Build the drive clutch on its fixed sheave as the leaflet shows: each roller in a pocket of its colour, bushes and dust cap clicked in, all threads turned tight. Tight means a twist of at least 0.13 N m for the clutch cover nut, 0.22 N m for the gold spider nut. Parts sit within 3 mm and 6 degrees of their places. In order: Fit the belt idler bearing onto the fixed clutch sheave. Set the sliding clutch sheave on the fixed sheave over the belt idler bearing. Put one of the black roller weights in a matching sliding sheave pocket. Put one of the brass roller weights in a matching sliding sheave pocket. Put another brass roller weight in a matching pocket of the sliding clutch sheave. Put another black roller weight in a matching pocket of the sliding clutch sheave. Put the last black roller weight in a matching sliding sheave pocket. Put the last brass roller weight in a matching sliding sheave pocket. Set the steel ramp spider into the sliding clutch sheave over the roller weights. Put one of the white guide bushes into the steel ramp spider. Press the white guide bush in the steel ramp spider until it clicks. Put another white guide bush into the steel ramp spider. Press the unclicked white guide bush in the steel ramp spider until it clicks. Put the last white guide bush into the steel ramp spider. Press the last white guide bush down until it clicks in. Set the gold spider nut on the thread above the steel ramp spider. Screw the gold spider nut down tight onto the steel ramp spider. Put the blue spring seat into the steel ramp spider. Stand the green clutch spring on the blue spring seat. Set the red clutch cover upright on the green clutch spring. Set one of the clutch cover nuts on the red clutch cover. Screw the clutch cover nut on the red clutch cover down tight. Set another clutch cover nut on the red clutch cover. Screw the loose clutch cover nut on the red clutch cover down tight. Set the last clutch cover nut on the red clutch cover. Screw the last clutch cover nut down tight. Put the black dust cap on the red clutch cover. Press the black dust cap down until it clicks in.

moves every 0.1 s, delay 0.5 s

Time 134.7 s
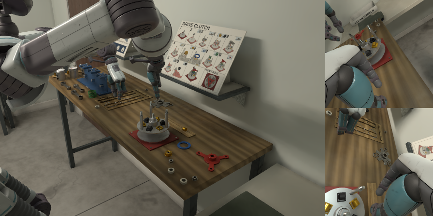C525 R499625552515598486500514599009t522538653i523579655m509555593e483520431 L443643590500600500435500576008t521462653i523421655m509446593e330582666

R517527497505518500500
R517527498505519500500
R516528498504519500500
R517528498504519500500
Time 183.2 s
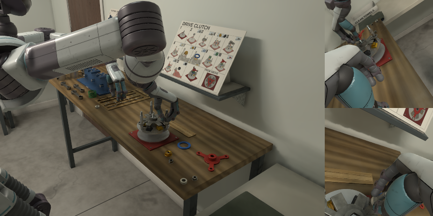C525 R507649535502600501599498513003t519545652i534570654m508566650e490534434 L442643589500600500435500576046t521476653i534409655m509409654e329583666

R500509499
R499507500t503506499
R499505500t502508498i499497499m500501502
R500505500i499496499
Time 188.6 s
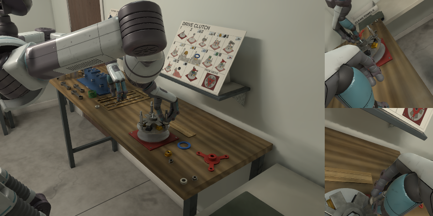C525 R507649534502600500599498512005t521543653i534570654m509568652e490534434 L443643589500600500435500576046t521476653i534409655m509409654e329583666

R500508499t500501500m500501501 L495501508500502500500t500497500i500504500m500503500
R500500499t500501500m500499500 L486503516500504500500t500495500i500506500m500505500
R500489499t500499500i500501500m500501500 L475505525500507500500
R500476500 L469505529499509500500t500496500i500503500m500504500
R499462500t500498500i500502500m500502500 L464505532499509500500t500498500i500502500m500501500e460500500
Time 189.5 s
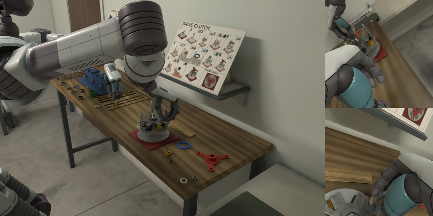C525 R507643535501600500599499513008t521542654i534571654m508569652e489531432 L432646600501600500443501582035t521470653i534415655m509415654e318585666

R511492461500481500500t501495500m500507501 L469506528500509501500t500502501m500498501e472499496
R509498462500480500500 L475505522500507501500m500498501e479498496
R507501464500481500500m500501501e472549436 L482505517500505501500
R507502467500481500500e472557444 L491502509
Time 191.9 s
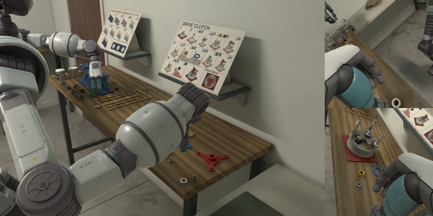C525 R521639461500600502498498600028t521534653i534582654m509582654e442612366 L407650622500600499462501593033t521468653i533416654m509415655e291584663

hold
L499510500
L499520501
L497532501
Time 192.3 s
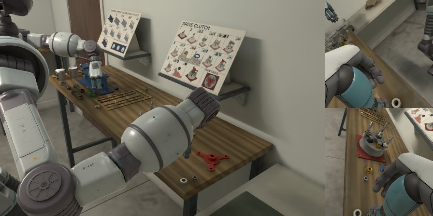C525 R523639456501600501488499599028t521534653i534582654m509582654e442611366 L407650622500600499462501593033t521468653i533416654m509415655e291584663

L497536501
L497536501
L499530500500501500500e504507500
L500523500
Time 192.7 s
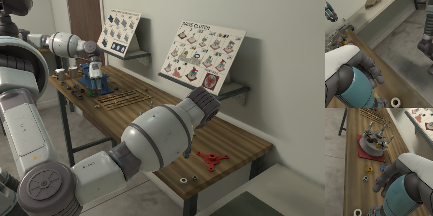C525 R522639456500600500488500599028t521534653i534582654m509582654e443611366 L407655622500600499462501593033t521468653i533416654m509415655e291585663

L500517500
L499509500
L500503500
hold
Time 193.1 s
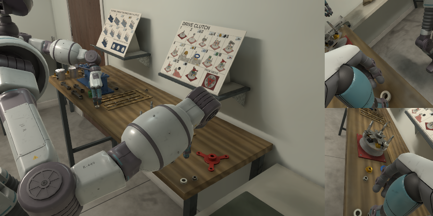C525 R522639456501600500488500599028t521534653i534582654m509582654e443611366 L406669623500600499463501593033t521468653i533416654m509415655e292590663

hold
L500499500t500497500m500502500
Lt500494500i500504500m500505500
Lm500505500
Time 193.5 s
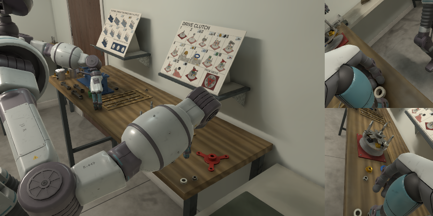C525 R522639456500600500488500599028t521534653i534582654m509582654e443610366 L406672623500600499463501593032t521468653i533416654m509415655e293591663

Lt500495500m500505500
Lt500495500i500504500m500505500
Lm500505500
Lt499501500i500504501m500500499
Li500504500
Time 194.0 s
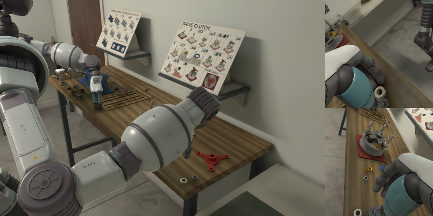C525 R522639456500600500489500599028t521534653i534582654m509582654e443611366 L406672623500600499463501593026t522465653i533417654m509418655e293591663

L500500500t500496499i500500499m500503499
Lt501490498i500501499m500505499
hold
Lt501490498i500503500m500505499
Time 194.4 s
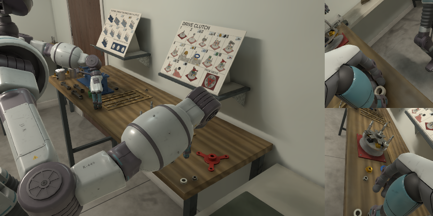C525 R522639456500600500489500599028t521534653i534582654m509582654e443611366 L406672623500600499463501593019t522462654i533421654m509422655e293591663

Li499504499m499506498
hold
hold
L501489500500499500500t500490497i500503499
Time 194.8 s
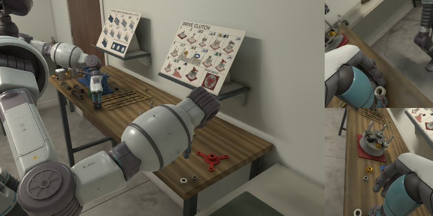C525 R522639456500600500489500599028t521534653i534582654m509582654e443611366 L406672623500600499463501593018t522461654i534422654m509422655e293591663

L503478498500498500500
L514472489500492500500
L525474480500486500500e512494503
L532476474500482500500e518493504
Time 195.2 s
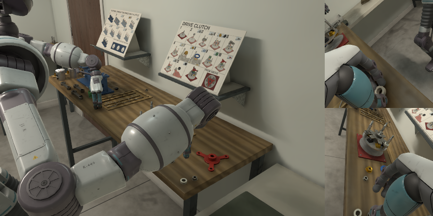C525 R522639456500600500489500599028t521534653i534582654m509582654e443611366 L406672623500600499463501593017t522460654i533423654m509423655e293591663

L535476474500481500500t500490497i499504499m500506498e520492505
Re501496499 L535476473500480499500t500489497i499505499m500507498
L534476473500480499500t500488496m500507497
L534476474500480499500t500488497
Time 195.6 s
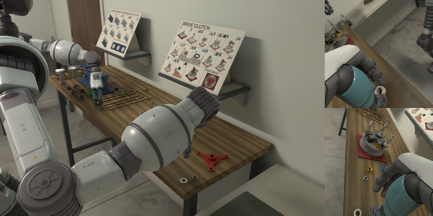C525 R522639456501600500489500599028t521534653i534582654m509582654e443610366 L411662619500600499453501588017t522460653i534422654m508423655e294589664

L534477473500480499500
L535477473500480499500
L535476473500481499500e537491501
L535477473500481499500e541490500
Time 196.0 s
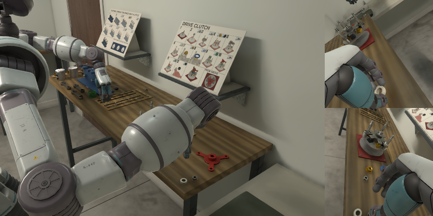C525 R523639456500600500488500599028t521534653i534582654m509582654e443609366 L425653608500600500431500572017t522460653i533423655m509423655e304585666

L535476473500480499500
L534478473500480499500
L535477474501480499500
L535480473501480499500e554492490
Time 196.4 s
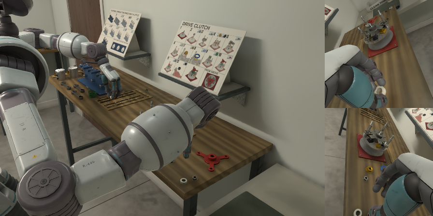C525 R522639456500600500488500599028t521534653i534582654m509582654e443609366 L437644598500600499416500554017t522460654i533423655m509423654e318583666

L536484472501480499500e556492487
L537488471501481499500e559494483
L538492470501481499500e561496479
L539498468501480499500e562499475
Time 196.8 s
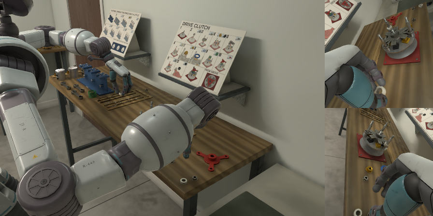C525 R522639456500600500488500599028t521534653i534582654m509582654e443610366 L453634586500600499403500525017t522460654i533423655m509423654e337580665

L539501468501480499500e562500470
L538505468501481500500e560502467
L536507469501482500500e556503465
L530506475501486499500e544502469
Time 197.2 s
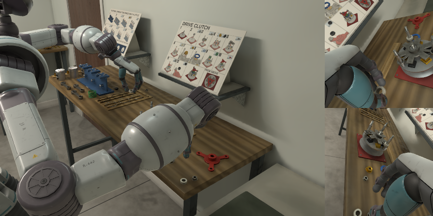C525 R522639456500600500488500599028t521534653i534582654m509582654e443610366 L466629576501600499400501502017t522460654i533423655m509423654e361577659

L522504482501490499500e531501477
L511502491500494500500
L503501497
hold
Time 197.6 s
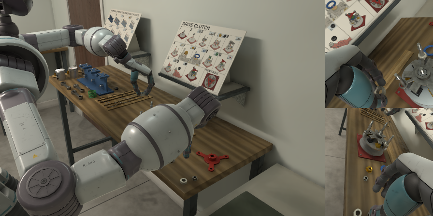C525 R522640456500600500488500599028t521534653i534582654m509582654e443609366 L482629563501600499403500474017t522460654i533423655m509423654e385577646

hold
hold
Lt499488496
L500501500
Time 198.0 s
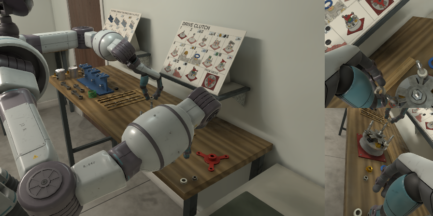C525 R523640456500600500488500599028t521534653i534582654m509582654e443610366 L490630557501600500408500462017t522460654i533423655m509423654e393578640

L500503500498500503500
L500506500496500506500
L501513500496500505500
L501519500498500503500
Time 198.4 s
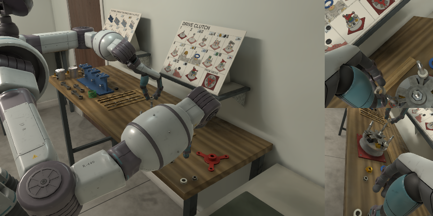C525 R522639456501600500489500599028t521534653i534582654m509582654e443610366 L489630557501600500407501462017t522460654i533423655m509423654e393578640

L500519500
L499513500
L499507500
hold
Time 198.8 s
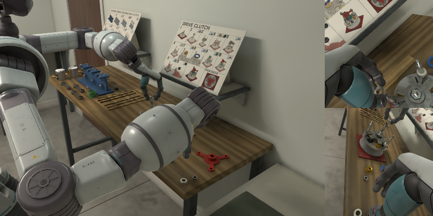C525 R522639456501600500489500599028t521534653i534582654m509582654e443610366 L489632557496600496408495462017t522460653i533423655m509423654e393580639

hold
hold
L500510500e499502500
L500520500499500500500e499508500
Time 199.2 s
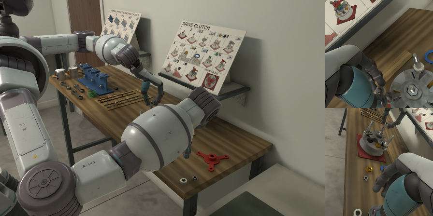C525 R523639456500600500489500599028t521534653i534582654m509582654e443610366 L489639557494600495408493462017t522460653i533423655m509423654e393583639

L500525500
L500523500
L501512500
L500505500
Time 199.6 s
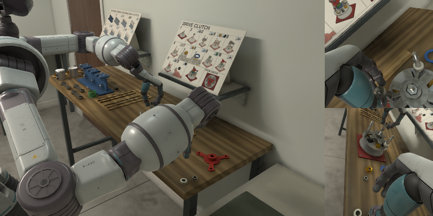C525 R522639456500600500489500599028t521534653i534582654m509582654e443610366 L489640557494600495408493462017t522460653i533423655m509423654e393584639

hold
hold
hold
hold
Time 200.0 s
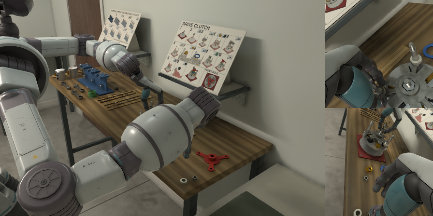C525 R523639456500600500488500599028t521534653i534582654m509582654e443610366 L489649557494600495408493462017t522460653i533423655m509423654e393588639

L500500500t500494499i500502499m500504499
L500498500t500499500i500499500m500501500
L500496500t500501500m500499500
L500495500i500499500
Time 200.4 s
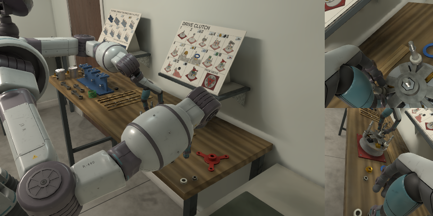C525 R522639456501600500489500599028t521534653i534582654m509582654e443610366 L489649557494600495408493462017t522460653i533423655m509423654e393589639

L500494500t500501499i500499500m500499499
L500493500i500498500m500499500
Lt500501500m500498500
L500498500
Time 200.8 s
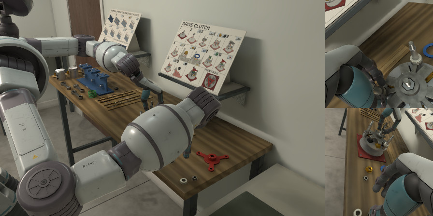C525 R522639456500600500489500599028t521534653i534582654m509582654e443610366 L489648557494600495408493462019t522462654i534422655m509422655e393588639

Lm500499500
hold
Lt500498500i500502500m500502500
Lt500495500i500505500m500505500
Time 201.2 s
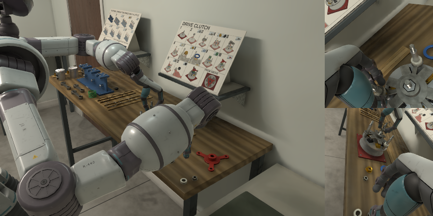C525 R522639456501600500489500599028t521534653i534582654m509582654e443610366 L489646557494600494408493462022t522463653i534420655m509420655e393587639

Lt500495500
Lt500495500i500505500m500505500
Lt500499500i500501500m500501500
Lt500495499i500503499m500503499
Lt500499500i500502500m500502500
Lt500498500i500501500m500501500
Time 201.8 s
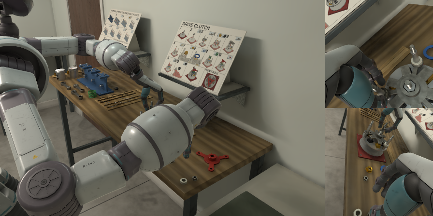C525 R522639456500600500489500599028t521534653i534582654m509582654e443610366 L489646557494600495408493462017t522461653i534423655m509423655e393587639

Lt500493498i499503499m500503499
Lt501485495i499507498m500507497
hold
Lt501490497m500504498
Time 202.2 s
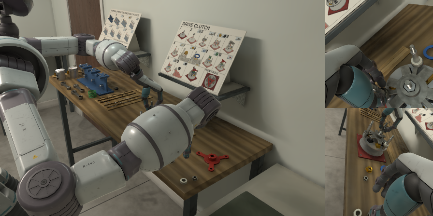C525 R522639456500600500489500599028t521534653i534582654m509582654e443610366 L489646557494600495408493462009t522456653i534427654m509427654e393587639

L500501500t501491497
L500503500t501492498m500503499
L500506500t500494498i499504498m500502499
L500508500t500495499i499503499m500501500
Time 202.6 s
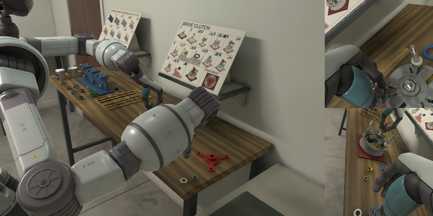C525 R522639456500600500489500599028t521534653i534582654m509582654e443610366 L489646557494600495408493462003t522453652i533429654m509429653e393587639

L500511500t500496499i499502500
L500512499t501495498e500503499
L500513499
L500515500t501495499i500499500m500499501
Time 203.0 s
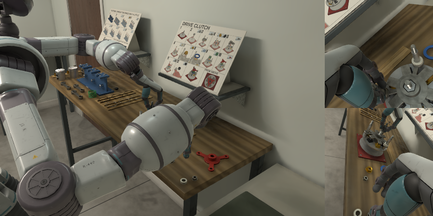C525 R522639456501600500488500599028t521534653i534582654m509582654e443610366 L489646557495600495408493462003t522453652i534430654m509430653e393588639

L500517500t501495499i500499500m500500501
L499517500t501493498i500499500m500501500
hold
hold
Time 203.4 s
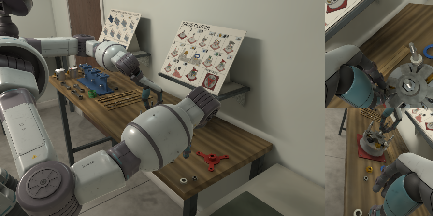C525 R522639456501600500489500599028t521534653i534582654m509582654e443609366 L489647557495600495408494462004t521455653i533431654m509430653e392588639

Lt501491497i501499501
R502502501t500498500i500502500m500502500 L499515500t501492498i500500501
R503512501 L499509499t500497499
R504524502500499501500 L499501499t500501500i500499500
